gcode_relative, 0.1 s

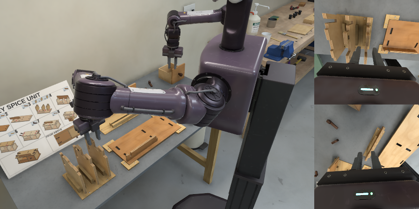R 435 -429 209, 0 0 -100, -98 -18 0, 24. L 502 246 185, 0 -1 -100, -34 -94 1, 32. Base. Camera -54 784 901, 35 -72 -60, -90 -43 -1

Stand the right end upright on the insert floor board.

T2 G91 G1 X0.3 Y-0.2 Z-12.2
